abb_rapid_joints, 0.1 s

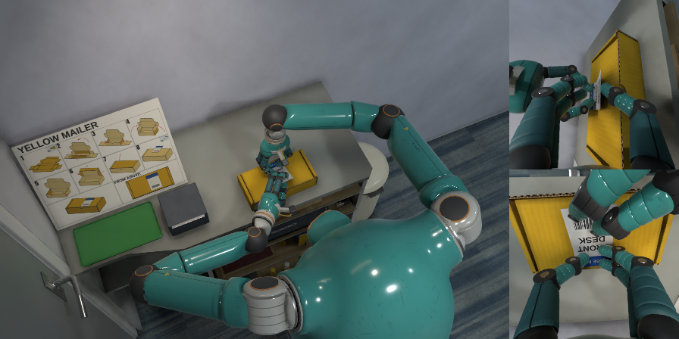R joints 86 24 -66 79 84 -93 -20, 460 26 922, -6 4 -100, -1 100 4, 13, tips 0 -16 145, 12 14 146, -12 15 146. L joints 52 61 -78 137 157 44 -77, 395 28 936, 68 -67 -29, -41 -2 -91, 18, tips 0 18 145, 12 -18 146, -12 -17 147. Torso joints 482. Base. Camera -247 338 2332, 45 -16 -88, -39 -92 -4
T_ROB_R: MoveAbsJ [86.3,24.5,-65.7,79.3,83.6,-92.5,-20.1], vmax, fine, tool0;
T_ROB_R: g_MoveTo 13.1;
T_ROB_R: Set_thumb [0.0,-15.6,144.6];
T_ROB_R: Set_index [11.5,14.3,146.2];
T_ROB_R: Set_middle [-11.5,15.0,146.1];
T_ROB_L: MoveAbsJ [51.6,60.5,-78.4,136.8,157.1,44.4,-77.5], vmax, fine, tool0;
T_ROB_L: g_MoveTo 18.3;
T_ROB_L: Set_thumb [0.0,18.0,145.2];
T_ROB_L: Set_index [11.5,-17.5,146.3];
T_ROB_L: Set_middle [-11.5,-17.4,146.6];
Set_torso [481.8];
Set_base [0.0,0.0,0.0];

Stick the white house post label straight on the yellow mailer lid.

T_ROB_R: MoveAbsJ [85.6,24.3,-66.3,78.8,83.1,-91.7,-20.6], vmax, fine, tool0;
T_ROB_R: g_MoveTo 14.1;
T_ROB_R: Set_thumb [0.0,-17.0,145.8];
T_ROB_R: Set_index [11.5,14.7,146.3];
T_ROB_R: Set_middle [-11.5,15.1,146.9];
T_ROB_L: MoveAbsJ [52.3,61.0,-78.2,137.3,157.7,44.3,-77.5], vmax, fine, tool0;
T_ROB_L: g_MoveTo 28.2;
T_ROB_L: Set_thumb [0.0,23.6,144.5];
T_ROB_L: Set_index [11.5,-20.4,146.3];
T_ROB_L: Set_middle [-11.5,-20.8,146.5];
Set_torso [480.1];
Set_base [0.1,0.0,0.0];
